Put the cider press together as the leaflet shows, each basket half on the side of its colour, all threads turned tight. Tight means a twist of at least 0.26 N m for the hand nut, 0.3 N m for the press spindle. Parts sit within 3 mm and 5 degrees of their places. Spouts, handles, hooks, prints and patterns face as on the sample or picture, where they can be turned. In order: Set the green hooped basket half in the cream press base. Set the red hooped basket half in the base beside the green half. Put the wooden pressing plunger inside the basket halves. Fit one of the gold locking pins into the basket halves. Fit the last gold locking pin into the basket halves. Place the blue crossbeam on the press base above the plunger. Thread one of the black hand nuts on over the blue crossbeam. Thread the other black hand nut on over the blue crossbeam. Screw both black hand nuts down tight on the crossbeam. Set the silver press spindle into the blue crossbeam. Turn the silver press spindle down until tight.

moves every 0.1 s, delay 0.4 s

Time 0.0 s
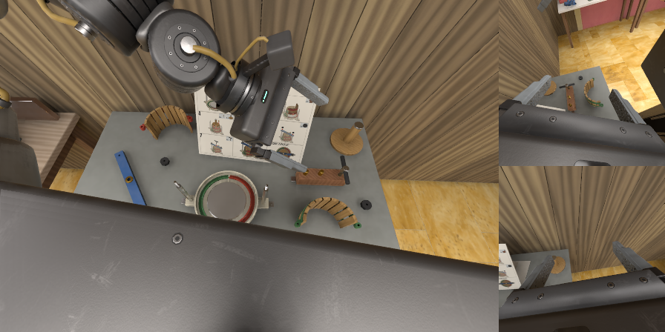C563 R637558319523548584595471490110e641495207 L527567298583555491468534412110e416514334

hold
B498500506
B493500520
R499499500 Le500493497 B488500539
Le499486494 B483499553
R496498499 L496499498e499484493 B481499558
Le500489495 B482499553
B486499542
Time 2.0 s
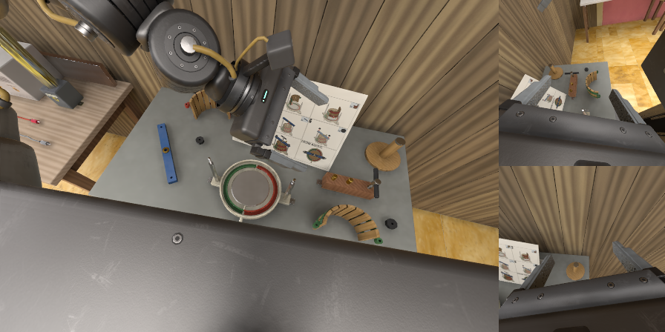C563 R637558319523548585595471490110e641495208 L527567298583555491468534412110e416514335

R501504497500499501460 L497502503500500500460
R503511495499498502460 L494505508499499501460
R507520493499496504460 L490510516498498502460
R509527489499493505460 L486514523497496503460
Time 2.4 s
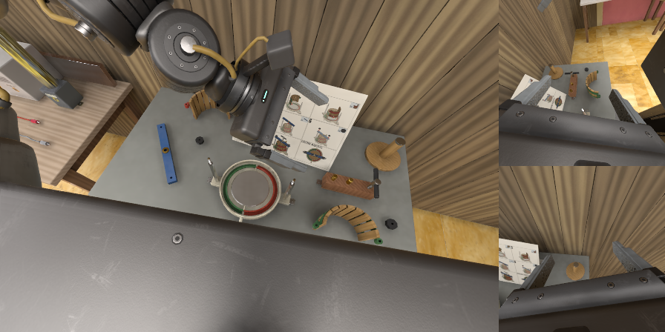C563 R637558319523548584595471490110e641495207 L527567298583555491468534412110e416514334

R507537483498491507460e510536474 L480519530496495504460
R504544477497489508464e504527477 L475522535495494506467
R502549473497488508500 L470526539494492507500
R500551471497487508500 L467527541493490507500
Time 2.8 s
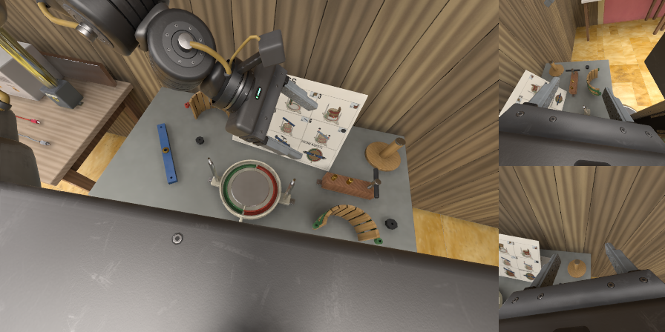C563 R639564317518550585597475494077e644502204 L524570302582556492469532410074e413517334

R497554470495487507500 L467528543492489508500e473512490
R494555470494486506500 L468528544492488509500
R490556473493485504500 L469528543492487509500
R486555476492484501500 L470528542492486509500
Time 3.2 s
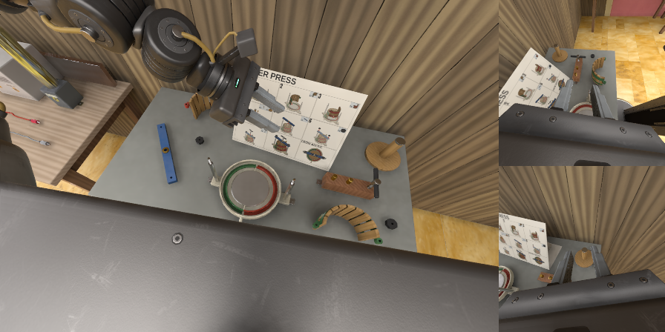C563 R641582308499554584598485510034e647514194 L513579317578562495476522406034e400525333

R481551482490484498500 L469528543493485509500
R478546488489484496500 L468527543493484509500
R476540496488485493500 L468527543493483509500e498503499
R476533503488486491500 L469527542493483509500e502501501
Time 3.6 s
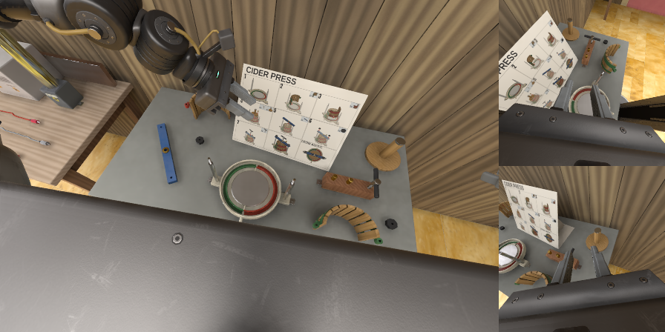C563 R639601298481558579596494528034e649520194 L501589332572569499489510401034e390530329

R473528509487487490500 L470527542494483509500
R471524511487487490500 L470526542495482508500
R466522513487487489500 L469526542496482507500
R462522512488488489500 L468526542496482507500
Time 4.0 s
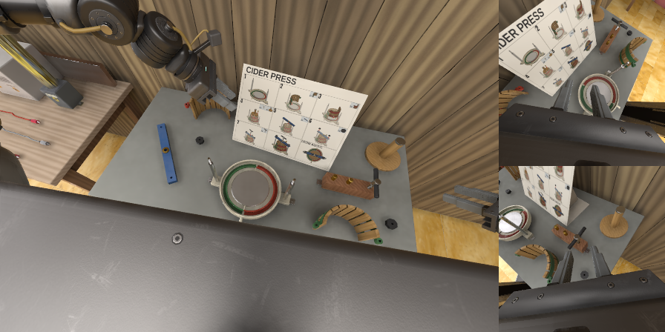C563 R629622292468572561585494552034e654528202 L487602351561579507513498401034e387533328

R457523509488488490500 L469527542496482507500
R454525503487488491500 L469527543497481507500
R455527494489489492500 L469528543498482506500
R458528486491491494500e488543545 L468528543499482505500
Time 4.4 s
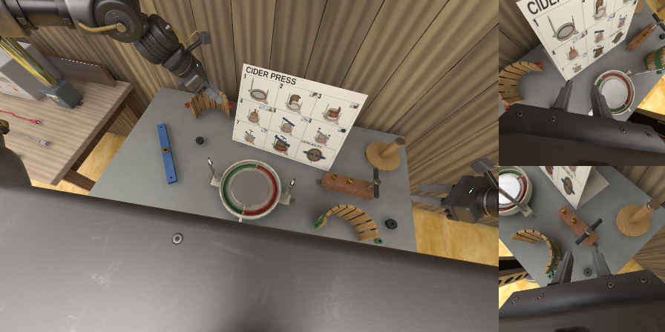C563 R616633297470586542573493568034e659543214 L474613368549586514537493407034e388535329

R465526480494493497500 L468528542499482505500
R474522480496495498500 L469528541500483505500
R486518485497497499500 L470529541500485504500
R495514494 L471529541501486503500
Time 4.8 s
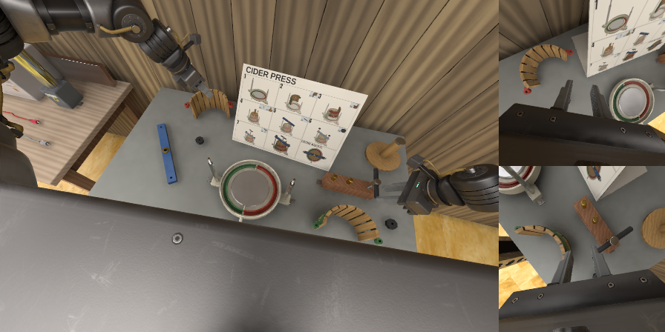C563 R598643297475594523561496579034e658569235 L461624386537590520560493420034e391540331

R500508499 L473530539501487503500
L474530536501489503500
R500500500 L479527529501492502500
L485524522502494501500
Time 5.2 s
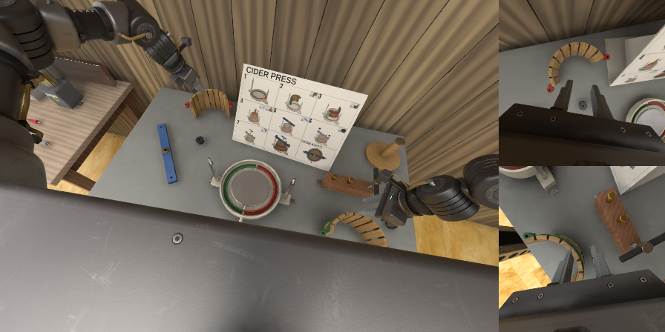C563 R589651290476596517555499583034e654579244 L448636403527593526577496436034e398547335

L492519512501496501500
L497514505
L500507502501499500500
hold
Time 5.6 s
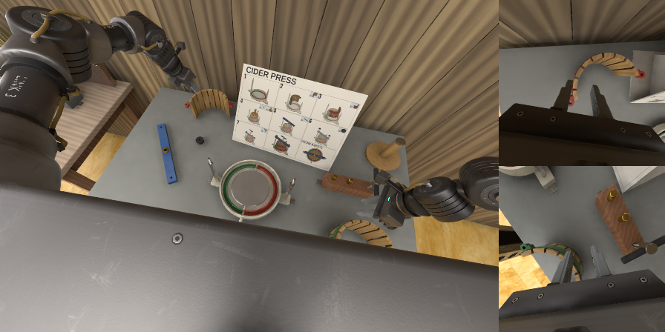C563 R589653290476596517555499583034e654580243 L438648416519593530585499448034e409556339

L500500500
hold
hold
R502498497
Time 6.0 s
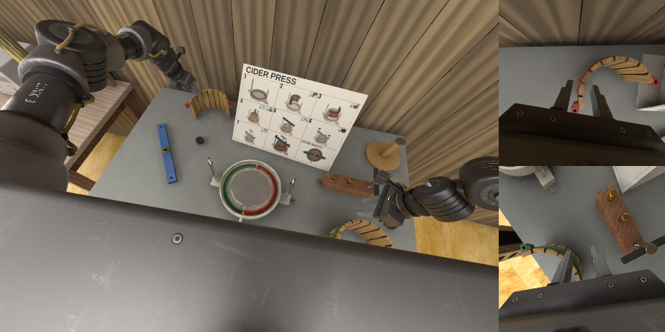C563 R589653290476596517555499583034e654580243 L437653418518593532587500451034e414562340

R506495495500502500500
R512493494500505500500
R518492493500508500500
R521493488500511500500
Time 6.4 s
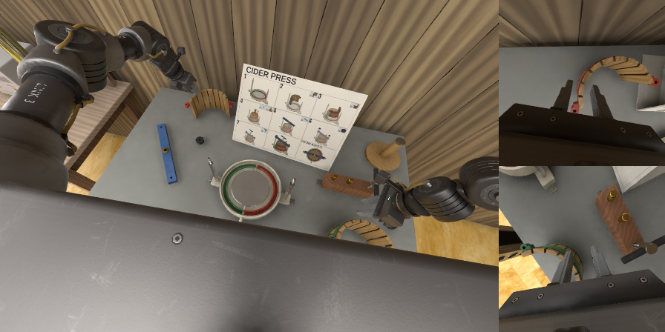C563 R589653290476596517555499583034e654580243 L437653418518593532587500451034e413562340

R522494483500513500500
R519496477500514501500
R515499474500513501500
R510504474500511501500
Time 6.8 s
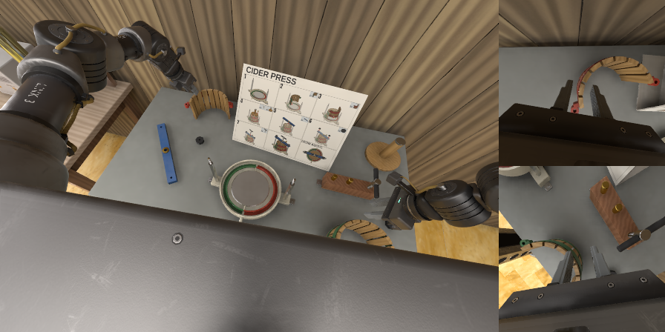C563 R595650288478596518562499578034e656575238 L437653418518593532587500451034e413562340

R505507478500509500500
R502509486500505500500
R501509495500502500500
R501507499
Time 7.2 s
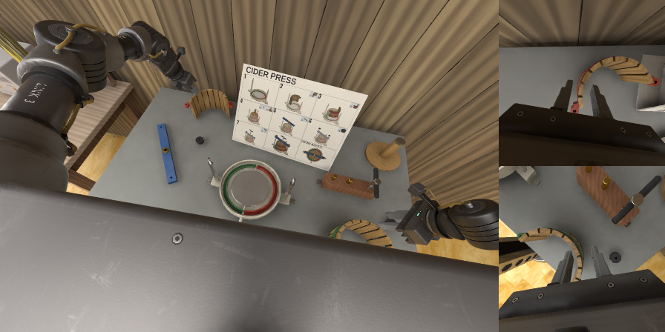C563 R601649280480596522574500567034e659563226 L437653418518593532587500451034e413562340

R500503500
hold
hold
hold
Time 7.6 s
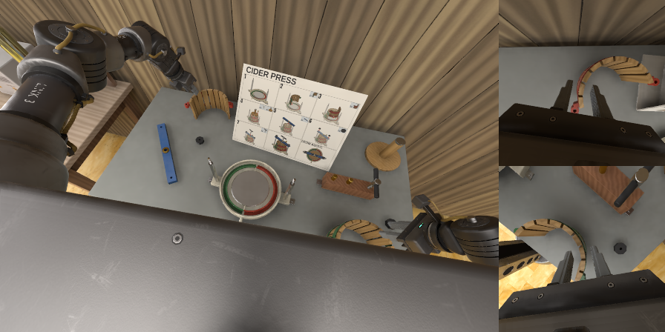C563 R603653274482596523580500560034e660559222 L437653418518593532587500451034e413562340

R499504500
R499508501
R499515501
R500520500
R500520500
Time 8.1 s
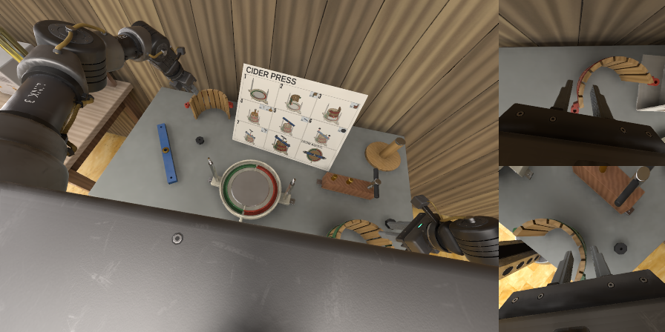C563 R603653274482596523580500560034e660559222 L437653418518593532587500451034e413562340

R500517500
R500513500
R500510499
R500505499
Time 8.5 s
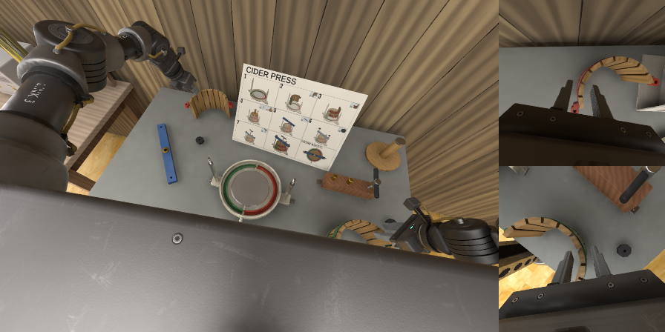C563 R603659274482596523580500561034e659563222 L437653418518593532587500451034e413562340

R500502500
hold
R500500500500500500466
hold
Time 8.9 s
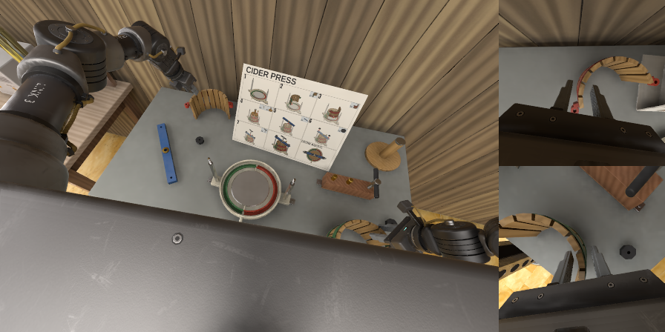C563 R603665274482596523580500561034e659567223 L437653418518593532587500451034e413562340

hold
hold
hold
hold
hold
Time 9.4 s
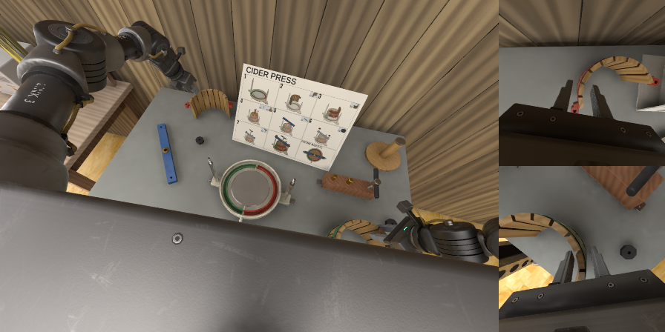C563 R603665274482596523580500561031e658567223 L437653418518593532587500451034e413562340

hold
R501491501
R505481504500499500500
R518474513500497500500
R530470521500496500500
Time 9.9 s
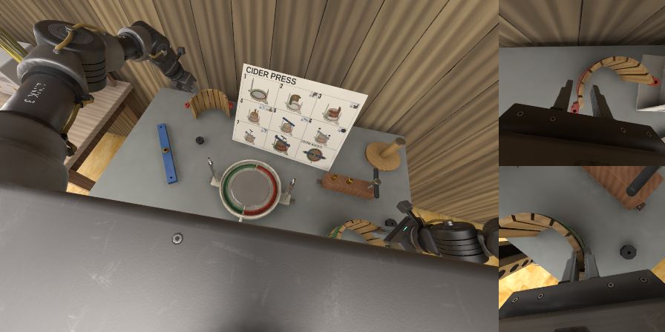C563 R603665274482596523580500561011e658567223 L437653418518593532587500451034e413562340

R535462525500495499500
R532456524499493499500
R528452523499491498500
R525451522499490498500
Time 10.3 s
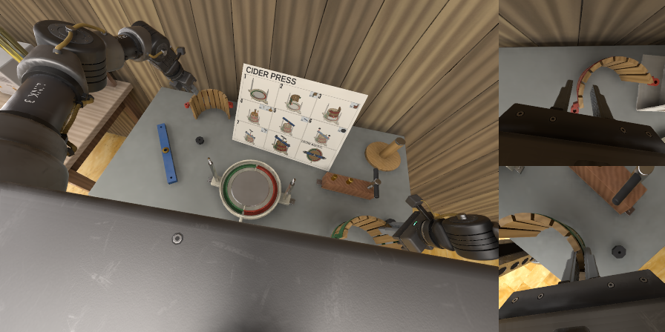C563 R608658277482596523578500563011e659563223 L437653418518593532587500451034e413562340

R520448521500489498500
R515448520499488499500
R508462513499491499500
R502477508500495499500
